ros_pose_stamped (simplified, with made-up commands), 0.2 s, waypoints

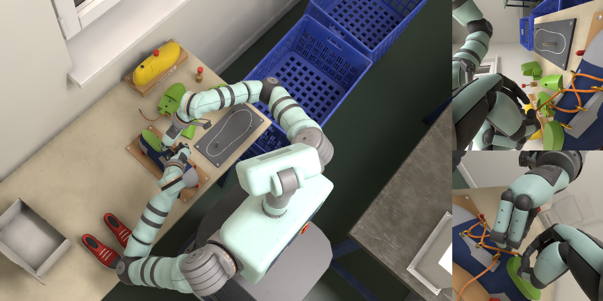R 442 -15 933, 20 5 -98, -11 99 3, 0, tips 14 33 90, 16 43 92, 5 38 53. L 410 -17 935, 69 -13 -71, 10 99 -9, 4, tips 15 -27 90, 15 -52 92, 5 -36 63. Base. Camera 39 414 2436, 15 -34 -93, -74 -66 12
right_pose: {position: {x: 0.4419, y: -0.0149, z: 0.9330}, orientation: {x: -0.054, y: 0.993, z: 0.019, w: 0.103}}
right_gripper: {position: 0.0000}
right_thumb: {thumb_x: 0.0142, thumb_y: 0.0327, thumb_z: 0.0905}
right_index: {index_x: 0.0161, index_y: 0.0431, index_z: 0.0921}
right_middle: {middle_x: 0.0054, middle_y: 0.0377, middle_z: 0.0530}
left_pose: {position: {x: 0.4102, y: -0.0166, z: 0.9347}, orientation: {x: 0.028, y: 0.926, z: -0.058, w: 0.373}}
left_gripper: {position: 0.0042}
left_thumb: {thumb_x: 0.0146, thumb_y: -0.0272, thumb_z: 0.0902}
left_index: {index_x: 0.0151, index_y: -0.0518, index_z: 0.0915}
left_middle: {middle_x: 0.0054, middle_y: -0.0363, middle_z: 0.0625}
base: {forward: 0.0000, left: 0.0000, turn_left: 0.000}

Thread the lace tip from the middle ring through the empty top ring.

right_pose: {position: {x: 0.4418, y: -0.0150, z: 0.9329}, orientation: {x: -0.054, y: 0.993, z: 0.020, w: 0.103}}
right_thumb: {thumb_x: 0.0165, thumb_y: 0.0472, thumb_z: 0.0815}
right_index: {index_x: 0.0190, index_y: 0.0292, index_z: 0.0816}
right_middle: {middle_x: 0.0054, middle_y: 0.0378, middle_z: 0.0529}
left_pose: {position: {x: 0.4207, y: -0.0193, z: 0.9318}, orientation: {x: 0.003, y: 0.934, z: -0.071, w: 0.350}}
left_gripper: {position: 0.0059}
left_thumb: {thumb_x: 0.0146, thumb_y: -0.0263, thumb_z: 0.0903}
left_index: {index_x: 0.0142, index_y: -0.0534, index_z: 0.0915}
left_middle: {middle_x: 0.0054, middle_y: -0.0363, middle_z: 0.0627}
base: {forward: 0.0000, left: 0.0002, turn_left: 0.000}
